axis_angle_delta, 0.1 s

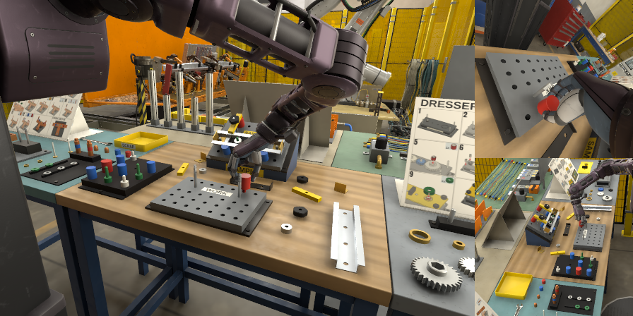R 404 -190 64, -1 3 -100, -49 87 3, 23, tips 12 19 104, 20 55 105, 5 55 105, -8 35 47, -18 35 43. Base. Camera -230 -433 366, 87 36 -34, 39 -92 2

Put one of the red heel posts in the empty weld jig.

position: 0.0 0.0 -0.4; gripper: 0.8; thumb: 0.1 1.5 -0.4; index: -0.1 -0.7 -0.2; middle: 0.0 -0.8 -0.3; ring: 0.0 -0.1 0.1; little: 0.0 0.0 0.0
base: 0.0 0.0 0.0
